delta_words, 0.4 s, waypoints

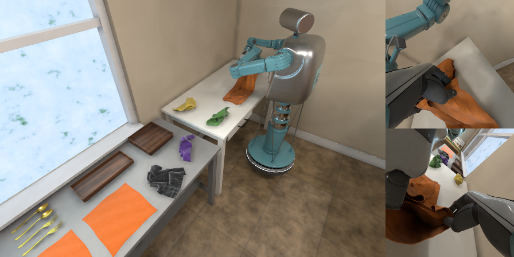R 422 776 1759, 0 100 0, -81 0 -59, 0, tips 17 44 122, 21 58 125, 4 50 122. L 522 775 1675, 0 100 1, -34 0 -94, 0, tips 16 -42 122, 21 -57 125, 4 -54 124. Base. Camera 1759, -3 65 76, 100 4 0

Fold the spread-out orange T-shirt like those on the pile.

R left 28 up 14 near 39 tipaway 0t503531482i498473487m501493496 L left 28 up 15 near 39 tipaway 0t504468481i499524487m501510495 B500499500
